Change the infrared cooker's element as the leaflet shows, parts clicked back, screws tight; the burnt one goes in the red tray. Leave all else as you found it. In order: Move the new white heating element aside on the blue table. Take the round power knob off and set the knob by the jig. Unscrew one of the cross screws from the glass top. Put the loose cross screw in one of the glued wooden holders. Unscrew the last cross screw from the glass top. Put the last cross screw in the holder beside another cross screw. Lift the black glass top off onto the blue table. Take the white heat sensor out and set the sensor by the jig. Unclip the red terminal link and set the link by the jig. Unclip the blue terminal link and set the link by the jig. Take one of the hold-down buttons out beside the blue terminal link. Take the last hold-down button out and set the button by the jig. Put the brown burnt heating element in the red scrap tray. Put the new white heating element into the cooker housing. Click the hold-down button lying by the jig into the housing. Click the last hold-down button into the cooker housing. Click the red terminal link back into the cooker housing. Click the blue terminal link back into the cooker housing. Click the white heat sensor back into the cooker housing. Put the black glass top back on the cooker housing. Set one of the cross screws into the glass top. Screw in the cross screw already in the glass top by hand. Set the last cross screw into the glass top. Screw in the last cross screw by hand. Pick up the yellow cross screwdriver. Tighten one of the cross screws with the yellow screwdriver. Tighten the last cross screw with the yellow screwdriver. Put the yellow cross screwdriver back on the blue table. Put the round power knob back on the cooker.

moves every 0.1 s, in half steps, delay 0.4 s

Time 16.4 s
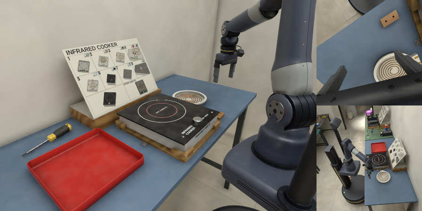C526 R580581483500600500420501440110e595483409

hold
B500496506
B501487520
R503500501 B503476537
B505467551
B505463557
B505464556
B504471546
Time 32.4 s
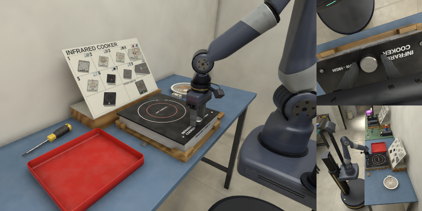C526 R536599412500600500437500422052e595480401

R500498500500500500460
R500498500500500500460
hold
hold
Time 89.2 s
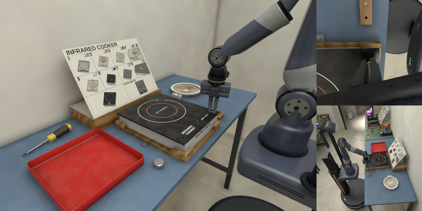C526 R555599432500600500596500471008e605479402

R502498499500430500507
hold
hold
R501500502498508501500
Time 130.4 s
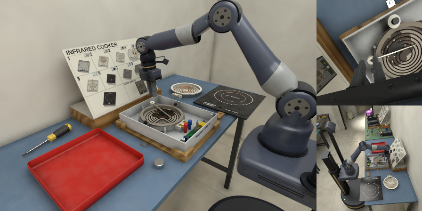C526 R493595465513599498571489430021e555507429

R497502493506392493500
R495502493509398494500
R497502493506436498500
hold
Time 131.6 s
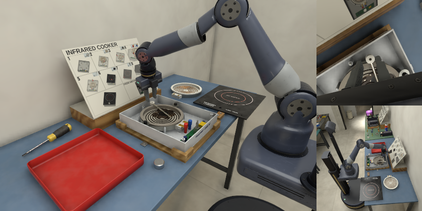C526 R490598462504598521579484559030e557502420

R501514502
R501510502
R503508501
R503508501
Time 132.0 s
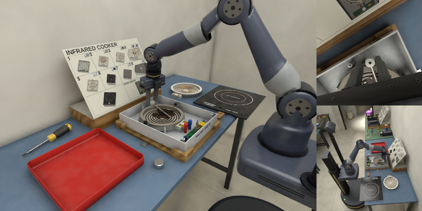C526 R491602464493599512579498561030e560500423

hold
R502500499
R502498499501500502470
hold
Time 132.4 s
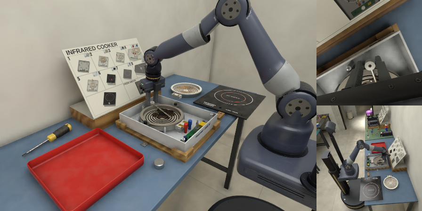C526 R491604464493599512579498561030e559501424

hold
hold
hold
hold
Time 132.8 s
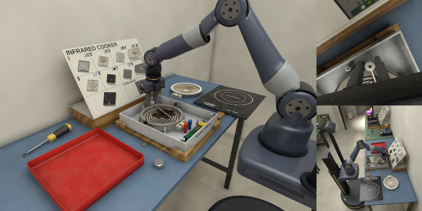C526 R491605464493599512579498561023e559502424

R502486499
R503468501
R513440510506508500500
R524422523515520500500
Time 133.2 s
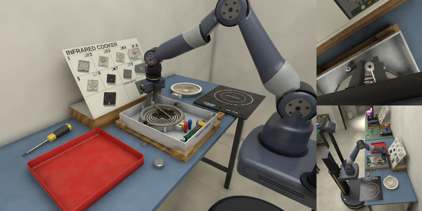C526 R491605464493599512579498561021e559502424

R534430536522528500500
R541452544525532499500
R545466549528534500500
R545468549528534500500
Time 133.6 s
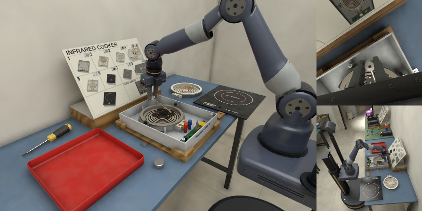C526 R492596466493598516582496557021e562499423

R546468546528534500500
R546468544528534500500
R546470540528534500500
R546470534528534500500
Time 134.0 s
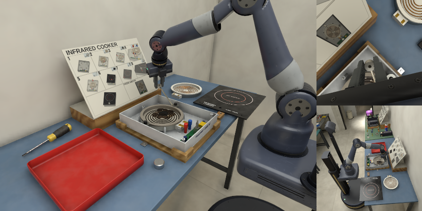C526 R501585475499593536593488534021e568494420

R544470530528534500500
R545472525528534500500
R544472523528536500500
R542472520528536500500
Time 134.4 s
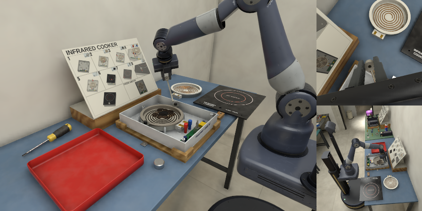C526 R510579484511584553598484506021e571492419

R538476515528534500500
R537476511528534500500
R534480504528534500500
R532488498526534500500
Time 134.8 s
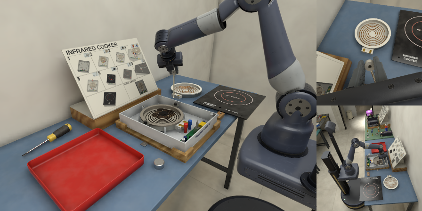C526 R520573490527572564596486476021e572491418

R521504494521526498500
R512520491514518499500
R505532485511514500500
R502536482507510502500
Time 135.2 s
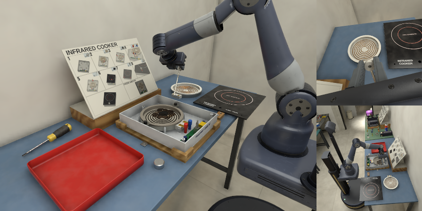C526 R527568491544558569587494450021e569493419

R501524487504506500500
hold
hold
hold
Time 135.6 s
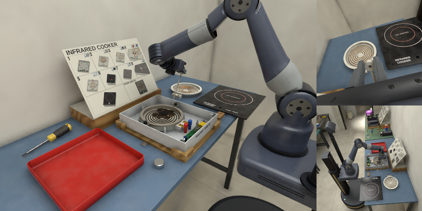C526 R529573489553550568579499439021e563497420

R499500496498500501508
R497502493
R497502493
R495500493
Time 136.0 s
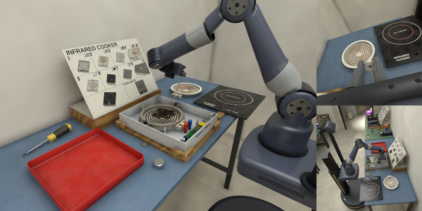C526 R529575488555550568578500437021e561498420

R494496491498500501500
R493492488497500503500
R490490485494500507500
R486488482490500508500
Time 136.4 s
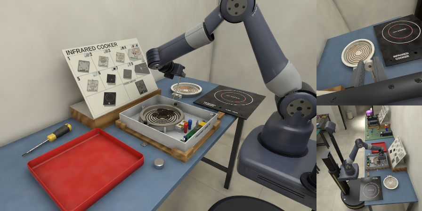C526 R528576486554550567578500437021e560499419

R484486476487500510500
R480486471485500512500
R476488467484500513500
R473490464482500514508
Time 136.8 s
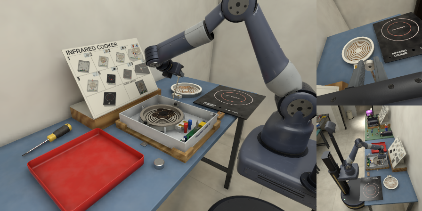C526 R525574484553554566578500437022e561498418

R473492464479500517500
R475496465479500517500
R485498478487500511500
hold
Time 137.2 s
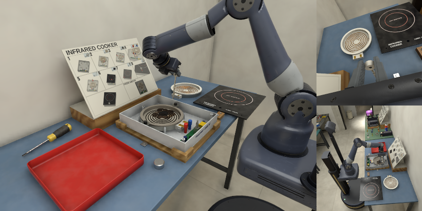C526 R520572477548565559578500437022e563496416

hold
hold
hold
hold
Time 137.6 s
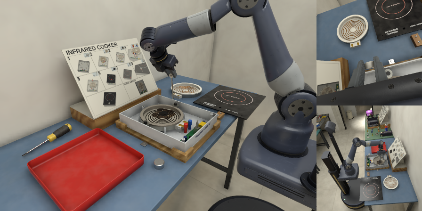C526 R515571471541576551578500437022e565494415

hold
hold
hold
R504500500
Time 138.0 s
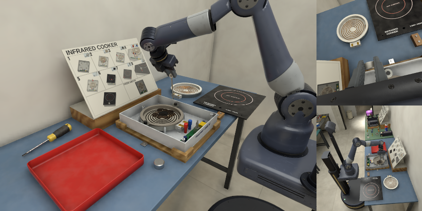C526 R515571471541576551578500437022e565494415

hold
hold
hold
R489502483491500506500
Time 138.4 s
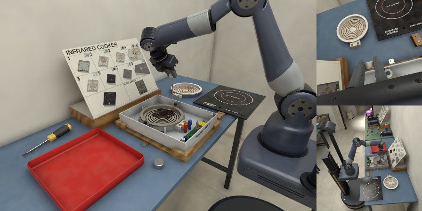C526 R515571471541576551578500437022e565494415

R476504467482500514500
R469508461477500518500
R469514461474500521500
R471520460474500521500
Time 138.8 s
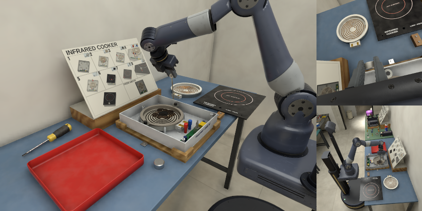C526 R515572471541576550578500437022e565494415

R472522462474500521500
R473528465474500521508
R476532467476500520500
R479536468476500520500
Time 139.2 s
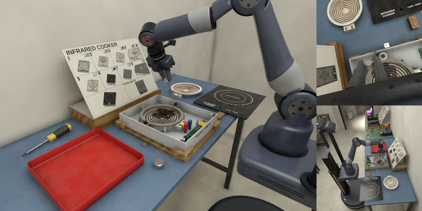C526 R508574462529589536578500437021e566494414

R480538471477500518500
R482540477479500517500
R486540480481500516500
R491540484484500513500
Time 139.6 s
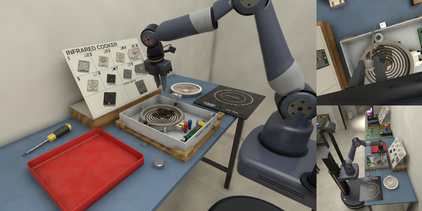C526 R502581454515597519578500437021e567493415

R493540488488500509500
R494538490493500505500
R495532493
R498528494
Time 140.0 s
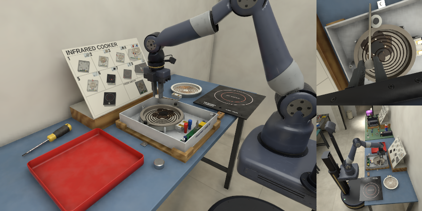C526 R498590449503600504578500437021e566494417

R501522497
R502516499
R502510499
R502504499
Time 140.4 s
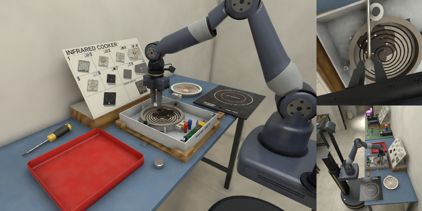C526 R496598448500600500578499438021e563496419

hold
hold
R503498501500500500490
hold
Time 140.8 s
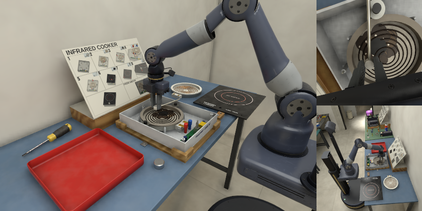C526 R496602447500600500578500438021e562498419

R502490499
R503480501
R506460515
R513448533500506500500
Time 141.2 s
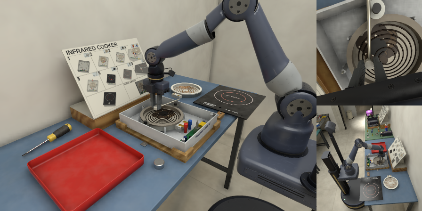C526 R496602447500600500578500438020e562498419

R523462562500530500500
R530486587500554500500
R535498598500566500500
R535498598500570500500
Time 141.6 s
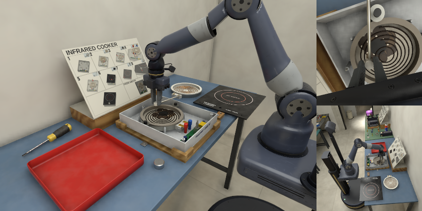C526 R497596450500600500578500437020e564496419

R535498598502570499500
R534500596502568499500
R532506591502568499500
R529516579502568499500
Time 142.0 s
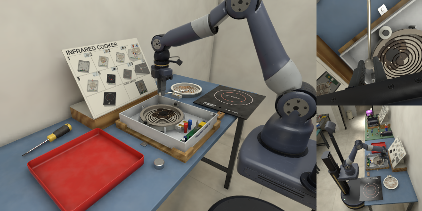C526 R504593468500600499546499411020e567496426

R522542556500568500500
R513568532500562500500
R505586513502538499500
R503590503503514501500
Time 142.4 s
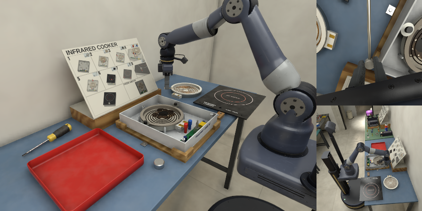C526 R511594489500600500495500400020e568500436

R502568499501502502500
R501538497
R501518497
R502508499500500500516
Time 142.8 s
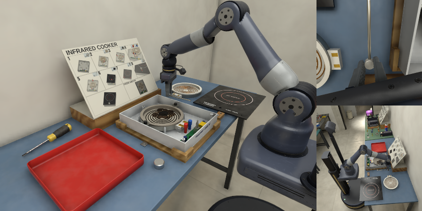C526 R513610495501600500460500409020e565507443

R502504499
hold
hold
hold
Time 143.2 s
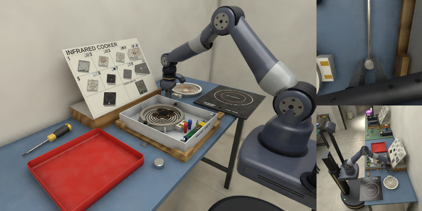C526 R513618495500600500459500409020e563511446

hold
hold
hold
R502496499
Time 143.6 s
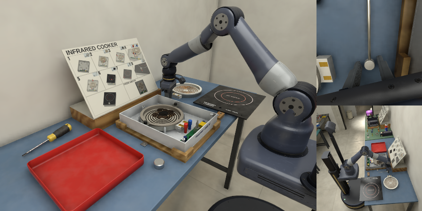C526 R513618495500600500459500409036e563512446

hold
hold
hold
R501454497500484500500
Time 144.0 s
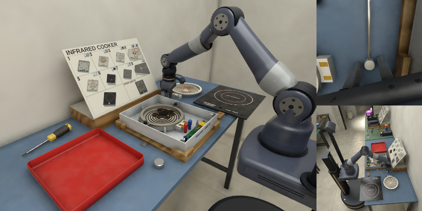C526 R513618495500600500459500409036e563512446

R501410497500470500500
R500394496501466502500
R504408488500466500500
R508430465500466500500
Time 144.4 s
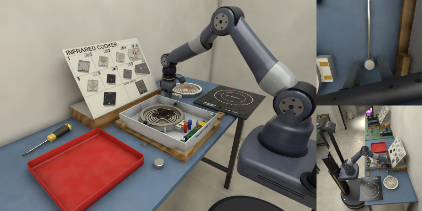C526 R513618495500600499461500408036e563511446

R512454437500466500497
R517478414500466500497
R519494402500466500500
R520498398500466500500
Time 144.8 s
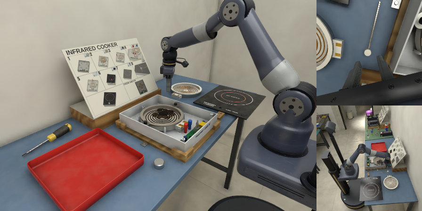C526 R513596493500600500485500401036e568503440

R521498395500466500500
R521498397498466501500
R520500398497466499500
R520500398499466498500
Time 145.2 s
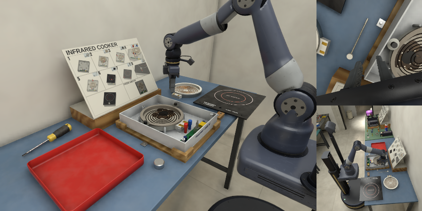C526 R516593473500600501512501401033e574494429

R519498396500466500497
R521498397498468501500
R521498397498466501500
R520500399498466501500
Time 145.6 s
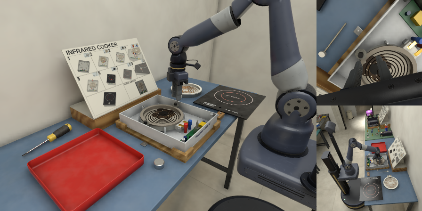C526 R520593451500600500537500407033e580487417

R518506405498466501500
R513534430499466498500
R507560463499470498500
R503558486498482501500
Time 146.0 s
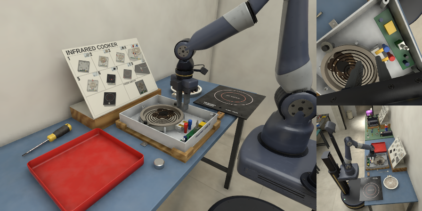C526 R524592428500600501560501420030e587483407

R501538497
R502516499
hold
R501500502500500500500
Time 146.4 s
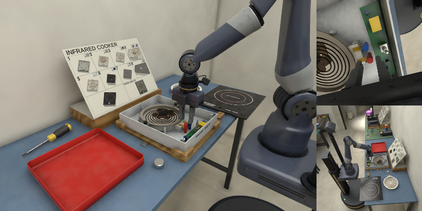C526 R526601415501600501577500436030e586483403

R501500502500500500470
hold
hold
hold
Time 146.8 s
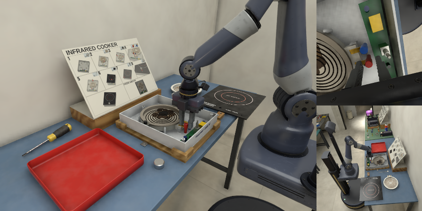C526 R526605414500600500577500437030e582484403

hold
hold
R503498501
R503494501
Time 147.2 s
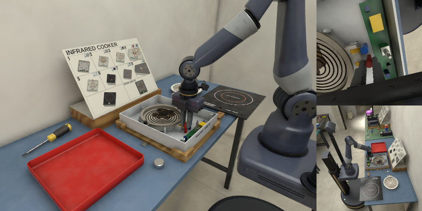C526 R526605414500600500577500437015e582484403

R503490501
hold
R500496500
R500498500
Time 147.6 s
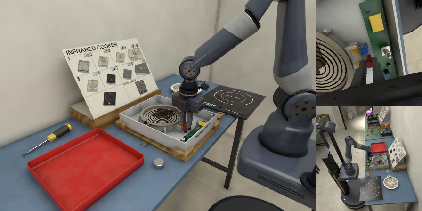C526 R526605414500600500577500437015e582484403

hold
R503500501
hold
R503500501
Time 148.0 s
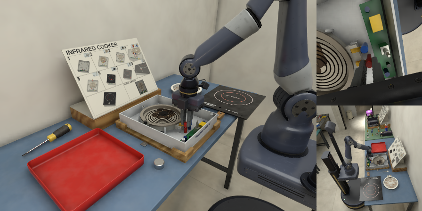C526 R526603414500600500577500437015e583484403

hold
R501500504
hold
R503500501
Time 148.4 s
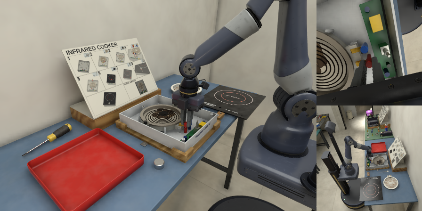C526 R526604414500600500577500437015e583484403

hold
R503496501
R503490501
R499470498
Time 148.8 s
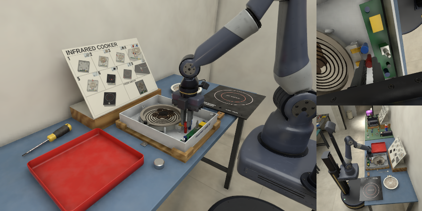C526 R526604415500600500577500437015e583484403

R491442495
R474440482
R448468462
R429490446
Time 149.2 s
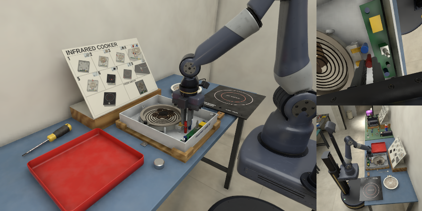C526 R526602415500600500577500437015e584483403

R421498443
R421500443
R421500443
R425502446
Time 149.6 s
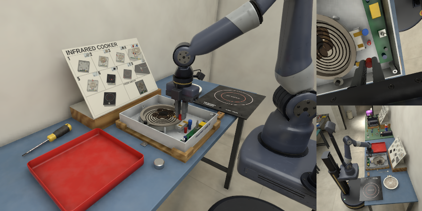C526 R518593409500600501577500437015e586483401

R428508449
R443528460
R464552474
R483574490
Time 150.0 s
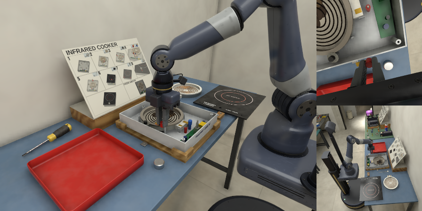C526 R500593396500600500577500437015e573488397

R497588497
R502578499
R503550501
R503524501
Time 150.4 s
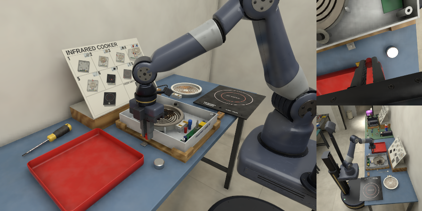C526 R489601389500600500577500437015e561495393

R503512501
R503506501500500500515
hold
hold
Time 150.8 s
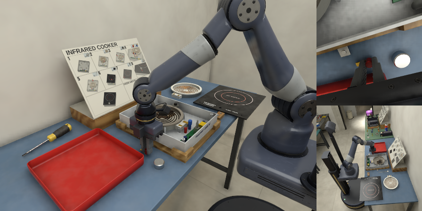C526 R488616388500600500577500437015e553501393

hold
hold
hold
hold
